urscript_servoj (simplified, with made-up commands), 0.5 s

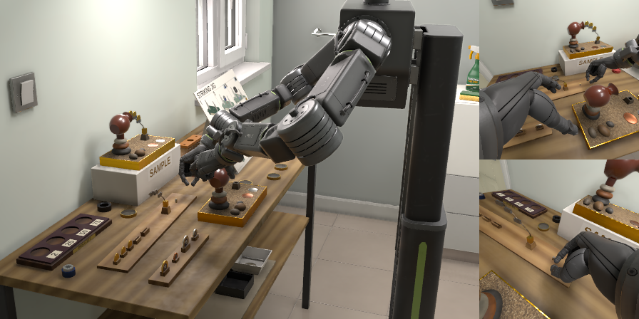R joints 41 26 -72 82 29 -38 70, 539 -10 65, -6 45 -89, 100 7 -3, 0, tips 13 30 102, 14 47 102, 5 37 60, -8 34 54, -18 33 48. L joints 30 68 -66 125 26 -31 87, 419 156 165, -1 -57 -82, -100 1 0, 75, tips 13 5 105, 20 -82 106, 6 -83 105, -8 -34 55, -18 -33 50. Torso joints 869. Base. Camera 52 1551 721, 20 -92 -34, -98 -21 0
right: servoj([0.7197, 0.4602, -1.2556, 1.4371, 0.5119, -0.6623, 1.2136])
right: rq_move(255)
right: set_thumb([0.013, 0.030, 0.102])
right: set_index([0.014, 0.047, 0.102])
right: set_middle([0.005, 0.037, 0.060])
right: set_ring([-0.008, 0.034, 0.054])
right: set_little([-0.018, 0.033, 0.048])
left: servoj([0.5299, 1.1920, -1.1595, 2.1754, 0.4524, -0.5336, 1.5115])
left: rq_move(19)
left: set_thumb([0.013, 0.005, 0.105])
left: set_index([0.020, -0.082, 0.106])
left: set_middle([0.006, -0.083, 0.105])
left: set_ring([-0.008, -0.034, 0.055])
left: set_little([-0.018, -0.033, 0.050])
set_torso([0.869])
set_base([0.000, 0.000, 0.0000])

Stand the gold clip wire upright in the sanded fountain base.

right: servoj([0.7862, 0.0701, -1.2579, 1.0661, 0.2377, -0.8464, 1.3832])
right: rq_move(208)
right: set_thumb([0.013, 0.020, 0.105])
right: set_index([0.012, 0.059, 0.106])
right: set_middle([0.005, 0.037, 0.063])
right: set_ring([-0.008, 0.034, 0.056])
right: set_little([-0.018, 0.033, 0.051])
left: servoj([0.5095, 1.2467, -1.1512, 2.1915, 0.4299, -0.5030, 1.5486])
left: set_thumb([0.013, 0.004, 0.105])
left: set_index([0.020, -0.083, 0.105])
left: set_little([-0.017, -0.033, 0.050])
